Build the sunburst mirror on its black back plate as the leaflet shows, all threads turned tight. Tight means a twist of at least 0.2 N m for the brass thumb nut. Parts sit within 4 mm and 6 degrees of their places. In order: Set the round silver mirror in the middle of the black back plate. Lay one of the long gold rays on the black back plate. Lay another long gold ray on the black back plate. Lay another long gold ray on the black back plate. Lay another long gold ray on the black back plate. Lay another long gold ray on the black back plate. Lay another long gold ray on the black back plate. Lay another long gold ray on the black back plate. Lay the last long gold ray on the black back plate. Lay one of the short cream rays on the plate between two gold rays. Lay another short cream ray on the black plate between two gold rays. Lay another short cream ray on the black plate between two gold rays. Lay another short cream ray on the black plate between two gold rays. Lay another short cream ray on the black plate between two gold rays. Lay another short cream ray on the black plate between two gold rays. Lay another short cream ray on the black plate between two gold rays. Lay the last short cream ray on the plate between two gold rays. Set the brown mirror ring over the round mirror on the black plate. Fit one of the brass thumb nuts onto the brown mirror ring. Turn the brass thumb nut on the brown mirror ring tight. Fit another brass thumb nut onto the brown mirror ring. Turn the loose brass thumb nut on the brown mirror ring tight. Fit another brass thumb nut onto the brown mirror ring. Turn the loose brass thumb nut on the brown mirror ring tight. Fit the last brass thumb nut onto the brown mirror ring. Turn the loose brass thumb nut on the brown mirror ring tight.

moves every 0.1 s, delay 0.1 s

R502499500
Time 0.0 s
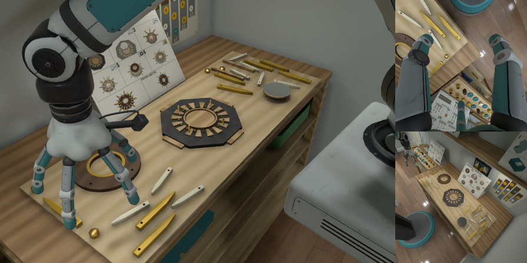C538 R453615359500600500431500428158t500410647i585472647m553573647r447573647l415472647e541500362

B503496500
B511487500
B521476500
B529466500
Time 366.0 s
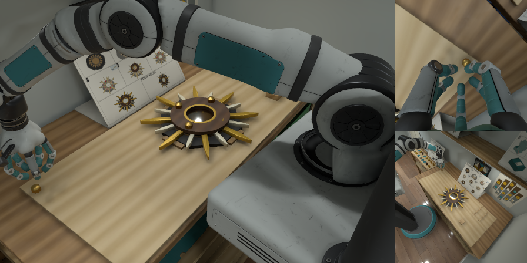C538 R393665414501600500440500580034t500476646i523493646m514520646r485520646l477492646e479551386

R496517500500488501500
R500506500500495501500
R501499500
hold
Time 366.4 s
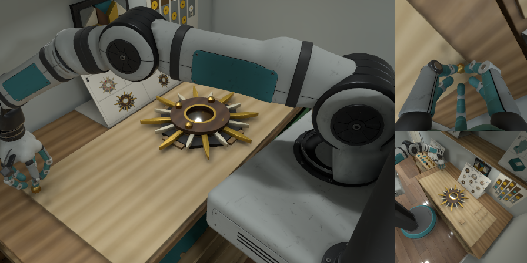C538 R390671414500600500428500570034t500476646i523493646m514520646r485520646l477492646e477562386

R502499500
R502503500
R503509500
R503513500
R502514500
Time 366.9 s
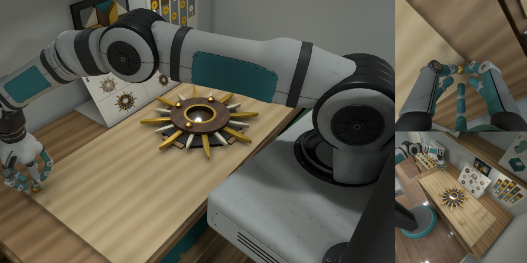C538 R390673414500600500429500570034t500476646i523493646m514520646r485520646l477492646e477563386

R502513500
R501509500
R501504499
hold
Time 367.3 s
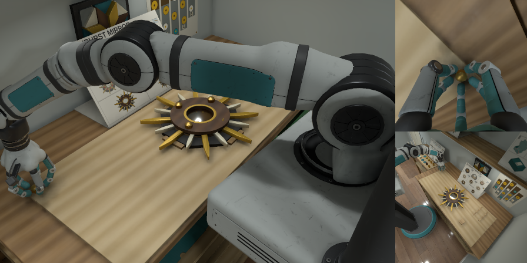C538 R391679414500600500429500570034t500476646i523493646m514520646r485520646l477492646e476568386

R502499500
hold
R502499500499500500500
Rt500503500i497501500m498497500r502498500l503501500
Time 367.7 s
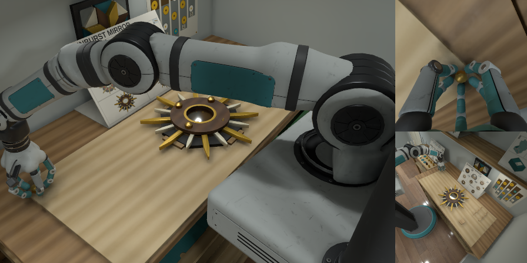C538 R390679414500600500429500570034t500476646i523493646m515520646r485520646l477492646e476568386

Rt500504500i496501500m498496500r502497500l504501500
Rt500504500m497496500l504501500
R502499500t500504500i496501500m497496500r502497500l505501500
Rt500504500i496501500m497496500r502497500l504502500
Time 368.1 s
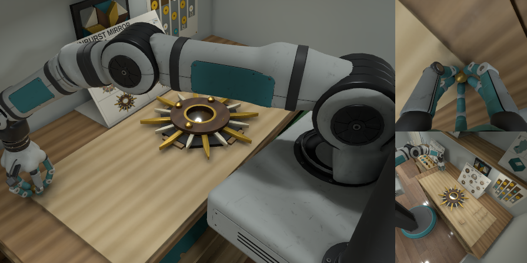C538 R390679414500600499429500570027t500480646i520494646m513518647r487518646l480493647e476569386

R502499500t500504500i496501500m497495499r502497500l505502500
Rt500499500i501500500m496495499r500500501l500500499
Rt500503498i496501498m497495497r502497498l505501497
Rt500507496i490503495m494491494r506492495l511503494
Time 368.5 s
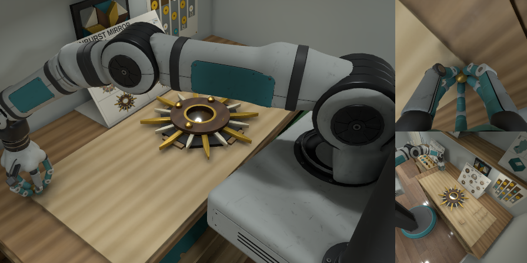C538 R390679414500600499429500570024t500481647i519494647m512516648r488517647l481494647e476568386

Rt500511495i485505492m491487491r509488492l516505492
Rt500511495l515505492
Rt500510495i486505492m491488492
Rr508488493
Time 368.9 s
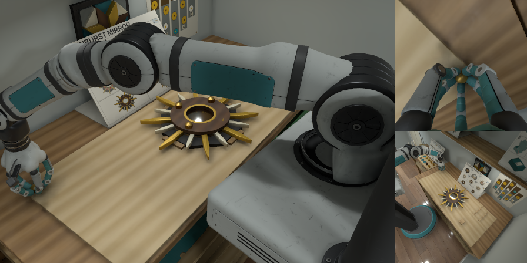C538 R390679414500600499429500570020t500483646i517494646m511515646r489515646l483495646e476569386

R502498500
R505490501500497500500l514503492
R508479504500491501500
R519472510500485501500
R533473516500480500500
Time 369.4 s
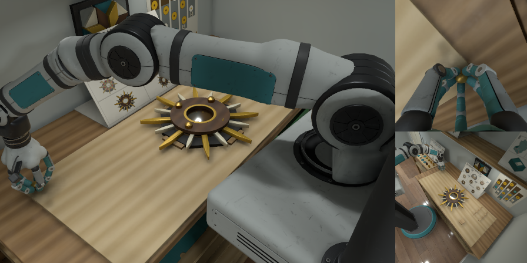C538 R392675415499600500424500565020t500483646i517494646m511515646r489515646l483495646e477563387

R542477521500477500500
R547484524500476500500
R548490525500476499500
R549493525500476499500
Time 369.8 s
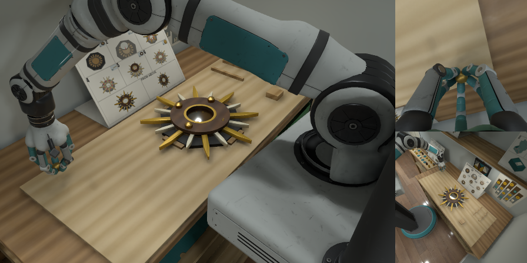C538 R409666424499600499407499537020t500483646i517494646m511515646r489515646l483495646e484542391

R549496525500476500500
R549497525500476500500
R549498525501475500500
R550499525501475500500
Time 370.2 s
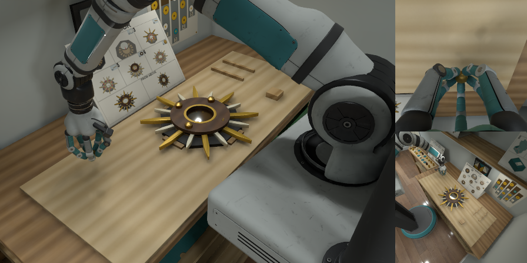C538 R430665435499600499400499501020t500483646i517494646m511515646r489515646l483495646e493530398

R550499525500476499500
R549499525500476499500
R549499525500476500500i487506492
R549499525500476500500
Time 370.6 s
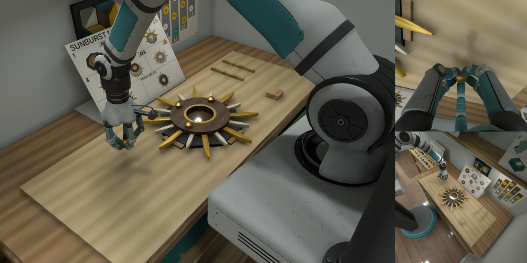C538 R451665446499600499407499464020t500483646i517494646m511515646r489515646l483495646e503524405

R549499525501476500500
R550499525501476500500
R550499525500475499500
R549500525500475499500
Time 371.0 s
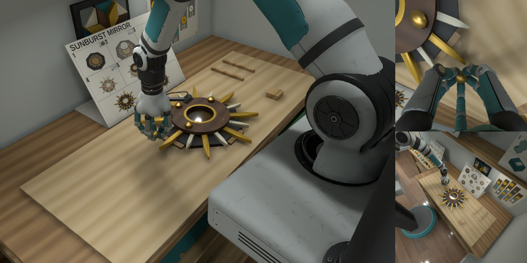C538 R473665457499600500426499433020t500483646i517494646m511515646r489515646l483495646e514520412

R549499525501476500500
R549499525501476500500r509489492
R549499525500476500500
R549500524500476499500
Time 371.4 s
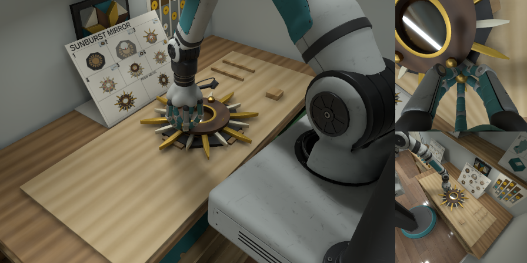C538 R494665469499600500456499410020t500483646i517494646m511515646r489515646l483495646e525518419

R548500524501476500500
R546500524501476500500
R539502520501480500500
R530505515500484499500
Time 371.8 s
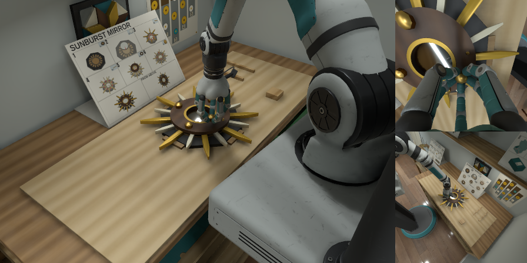C538 R515665479499600499491499400020t500483646i517494646m511515646r489515646l483495646e536519425

R517504508500490499500
R506501502
hold
hold
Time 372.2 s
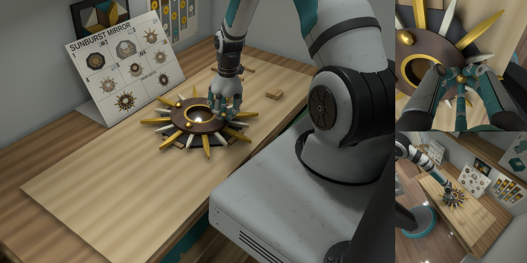C538 R524667484500600499507499400020t500483646i517494646m511515646r489515646l483495646e540521428

hold
hold
R500499499
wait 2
R499500499501500500500
hold
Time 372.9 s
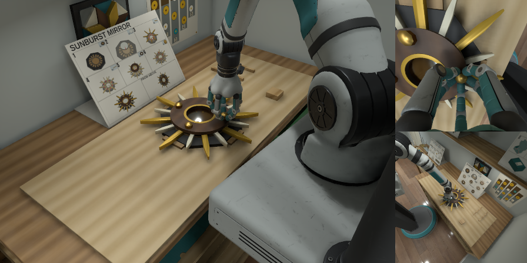C538 R524667484500600499506499400020t500483646i517494646m511515646r489515646l483495646e540521428

R499501499
R500502500
R501503500
R501502499
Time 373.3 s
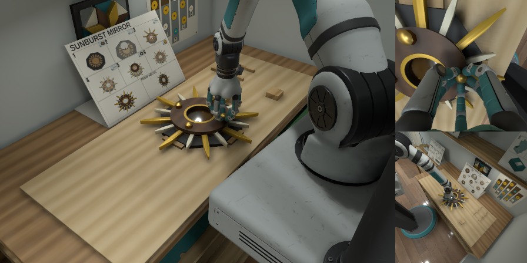C538 R523668484500600500506500400020t500483646i517494646m511515646r489515646l483495646e540521428

R500502499
R500502499
hold
Rr510489492l513503493
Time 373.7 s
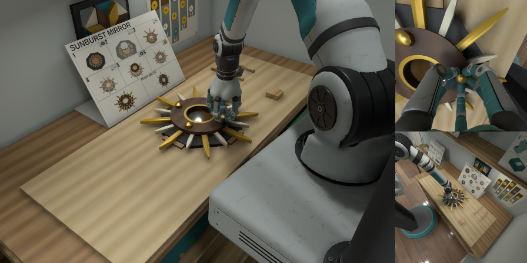C538 R523669484500600500506500400020t500483646i517494646m511515646r489515646l484495646e540522428

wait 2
R500500499500507500500
R501500499500517500500
R501500499500528500500
R500500498500537500500
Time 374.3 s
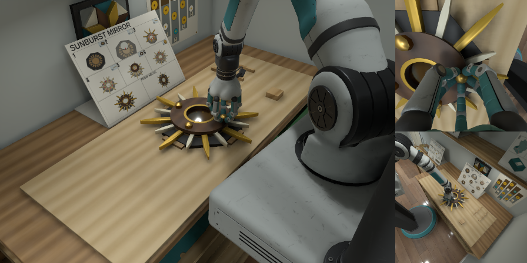C538 R523669484500600500499500400020t500483646i517494646m511515646r489515646l483495646e540522428

R500500498500544501500
R500500498500549501500
R500500498500551500500
R500500498500551500500i487507492r508489492l513502493
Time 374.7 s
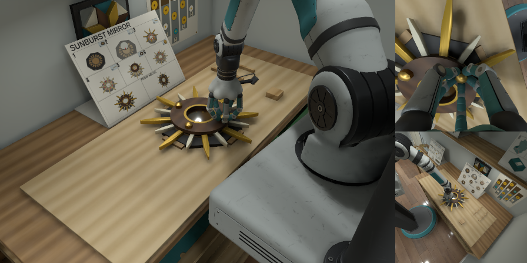C538 R523669484499600500435500424020t500483646i517494646m511514646r490515645l483495646e540522428

R500500498500550500500
R500500498500550500500
R500500499500551500500
R500500499500551501500
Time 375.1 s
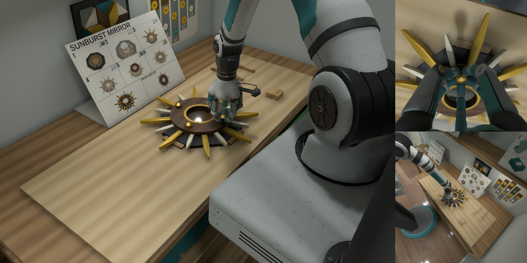C538 R523669484500600501400500490020t500483646i517494646m511514646r489515645l483495646e540522428

R500500499500551501500
R500500499500551501500
R499500499500550500500
R500500499500550500500
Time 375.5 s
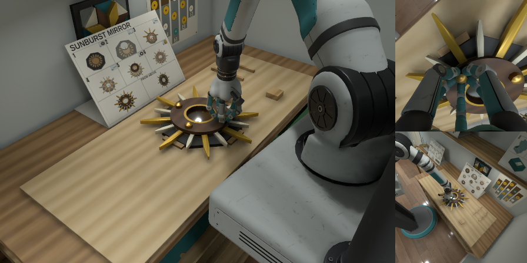C538 R523669484500600501422499563020t500483646i517494646m511515646r489515645l483495646e540522428

R500500499500551501500
R500500499500551501500
R500500500500551500500
R500500500500550500500
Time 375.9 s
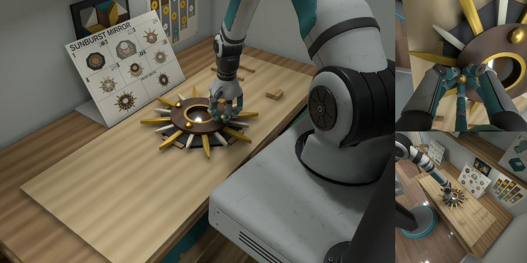C538 R523669483500600500488500599020t500483646i517494645m511515646r489515645l483495646e540522428

R500500499500550500500
R500500499500551501500
R501500500501551501500
R501500500500551500500
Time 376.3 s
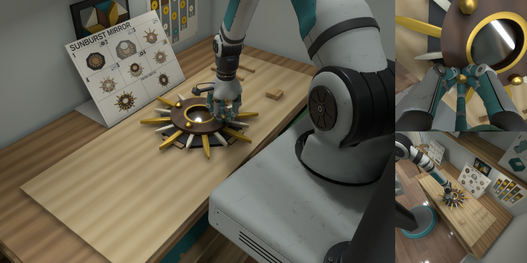C538 R523669483500600500561500579020t500483646i517494645m511515646r489515645l483495646e540522428

R501500499500550500500t500510494i487508492r508489493l514502493
R501500499500550500500
R501500499500551500500
R501500499500551500500
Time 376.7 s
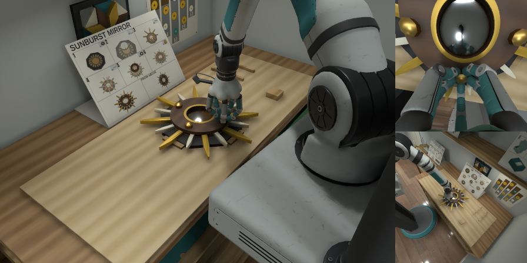C538 R523669484500600500599500515020t500483645i517494645m511515646r489515645l484494646e540522428

R501500499500551500500
R501500499500551500500
R501500498500550500500
R501500498500547500500
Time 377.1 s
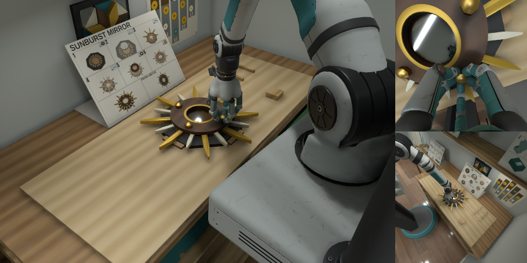C538 R523669484500600500581500441020t500483645i517494645m511515646r489515645l484494646e540522428

R501500498500529500500i487507493r509490494
R501500498500510500500
hold
hold
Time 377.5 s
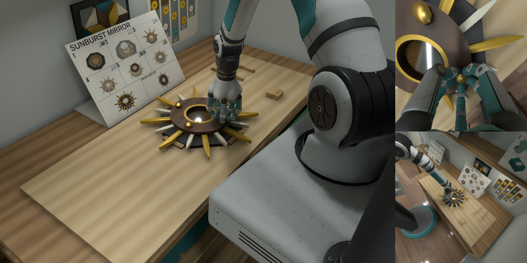C538 R523669484500600500547501412020t500483646i517494646m511515646r489515645l484494646e540522428

Rt500508496i490506494m493491495r507492495l510502495
R501500498500498500500t500503499i496502499m498497499r502497499l504501499
R501500498500497500500t500499500i501500500m500501500r500501500l499500500
R501500498500494500500
R500501499500487500500t500500499m500501499r500501499
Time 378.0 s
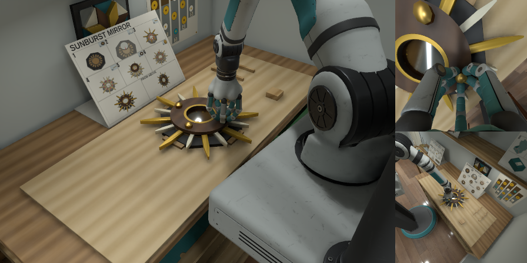C538 R523669484500600501548501412021t500482646i517494646m511515647r488515646l483494647e540522428

R500500499500479500500t500500499i501500499m501501499l500500499
R500499499500468500500t500498500i503499500m502502500r498503500l497499500
R501499499500458500500t500493500i507498500m505505500r496506500l492498500
R501499499500452500500t500492500r496506501
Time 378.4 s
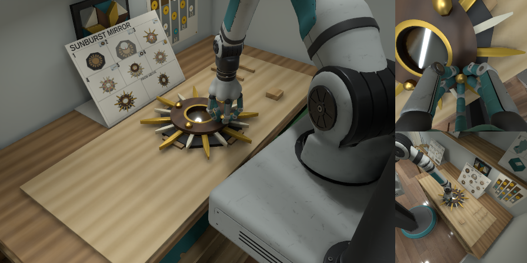C538 R523670484500600500573500432026t500480646i520494646m512517646r487517645l481493646e540522428

R500499500500450500500t500495500r498503501
R500498500500450500500m501502501r499501501
R500498499500449500500
R501499499501449500500
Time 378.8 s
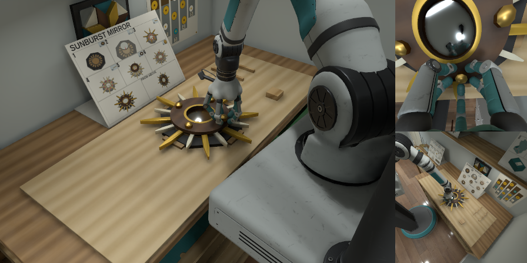C538 R523670484500600500600500500038t500473646i525492646m516521646r484522646l474492646e540523428

R501499499501450500500
R500499499500450500500
R500499500500449500500
R501499500500449500500
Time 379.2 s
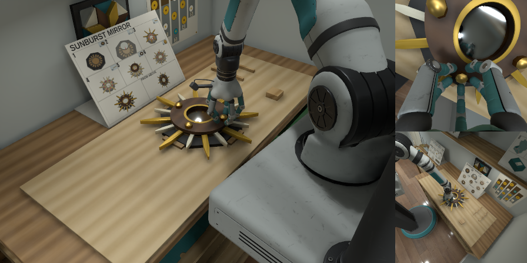C538 R523669483500600501572500570039t500473646i526492646m516522647r484522647l474492646e540522428

R501499499500449500500
R500499499500449500500
R500499499500449500500
R501499499500449499500
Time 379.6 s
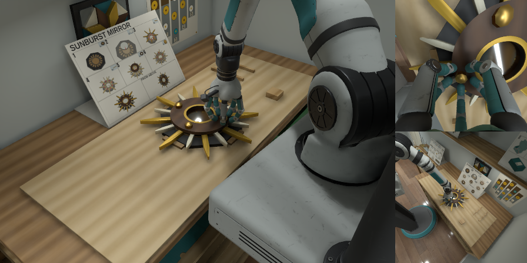C538 R523669483500600500512500599039t500473646i526492646m516522647r484522647l474492646e540522428

R501499499500450499500
R500499500500450500500
R500499500500449500500
R501499499500449500500
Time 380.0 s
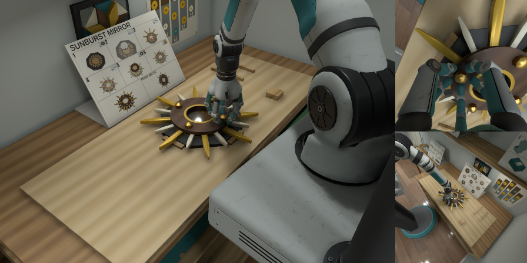C538 R523669484500600500432500573039t500473646i526492646m516522647r484522647l474492646e540522428

R500499499500449500500
R500499499500449500500
R501499499501450500500
R501499499501450500500
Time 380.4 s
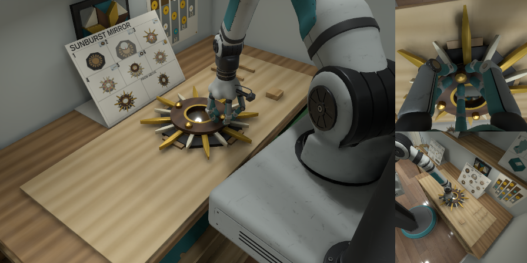C538 R523669484500600500401500513039t500473646i526492646m516522647r484522647l474492646e540522428

R500498499500449500500
R500499499500449500500
R501499499500449500500
R501499499500449500500
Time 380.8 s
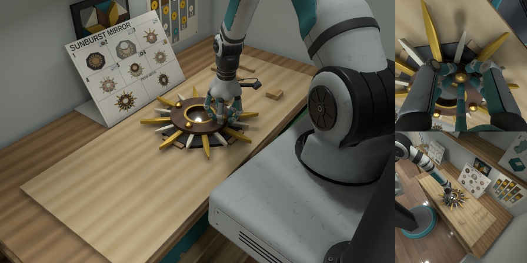C538 R523669484500600500426500433039t500473646i526492646m516522647r484522647l474492646e540522428

R500499500501450500500
R500499499501450500500
R501499499500464500500
hold
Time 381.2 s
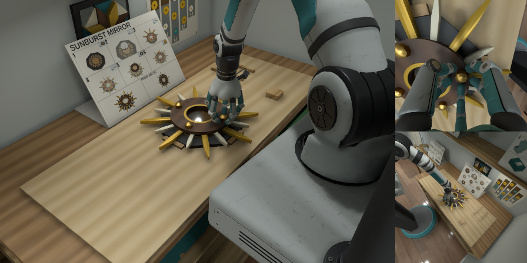C538 R523669484500600501494501400039t500473646i526492646m516522647r484522647l474492646e540522428

R501499499500498500500
R500499499
Rm499499499r501500500
Rt500503500i497501500m497496499r503497500l503501500
Rt500504500i496501500m497496500r503496500l504501500
